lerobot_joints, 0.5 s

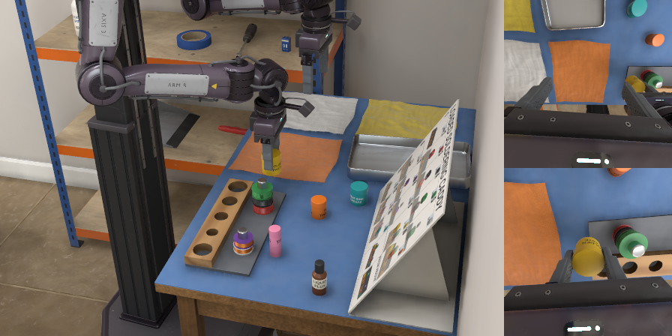R joints -12 11 -36 99 -10 -83 43, 300 -43 878, 0 0 -100, 8 -100 0, 44. L joints -12 0 -17 118 -13 -107 29, 360 108 1023, 0 0 -100, 0 -100 0, 110. Torso joints 945. Base. Camera 809 -1360 1755, -33 78 -54, 93 37 -4
{"right_j1.pos": -11.8, "right_j2.pos": 10.5, "right_j3.pos": -36.3, "right_j4.pos": 98.7, "right_j5.pos": -10.1, "right_j6.pos": -82.9, "right_j7.pos": 42.8, "right_grip.pos": 40, "left_j1.pos": -12.0, "left_j2.pos": -0.5, "left_j3.pos": -16.8, "left_j4.pos": 118.1, "left_j5.pos": -13.2, "left_j6.pos": -107.2, "left_j7.pos": 29.0, "left_grip.pos": 100, "t1.pos": 944.6, "forward.pos": 0.0, "left.pos": 0.0, "turn_left.pos": 0.0}

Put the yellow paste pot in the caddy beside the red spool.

{"right_j1.pos": -21.7, "right_j2.pos": 20.2, "right_j3.pos": -37.6, "right_j4.pos": 107.4, "right_j5.pos": -8.0, "right_j6.pos": -78.1, "right_j7.pos": 45.0, "right_grip.pos": 38, "left_j1.pos": -11.9, "left_j2.pos": -0.5, "left_j3.pos": -16.7, "left_j4.pos": 118.0, "left_j5.pos": -13.2, "left_j6.pos": -107.2, "left_j7.pos": 29.0, "left_grip.pos": 100, "t1.pos": 944.6, "forward.pos": -0.1, "left.pos": -0.1, "turn_left.pos": 0.0}
